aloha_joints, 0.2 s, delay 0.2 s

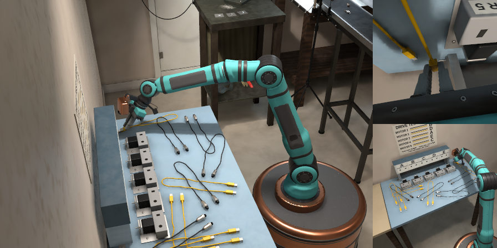R joints 25 16 89 27 43 -46, 882 -308 62, 62 5 -78, -11 99 -2, 14. Base. Camera 1072 1379 1283, -23 -77 -59, -95 31 -4
[0.437, 0.285, 1.561, 0.473, 0.748, -0.809, 0.12, 0.000, 0.000, 0.000]

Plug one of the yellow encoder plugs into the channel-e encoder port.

[0.324, 0.178, 1.541, 0.222, 0.752, -0.350, 0.00, 0.000, 0.000, 0.000]
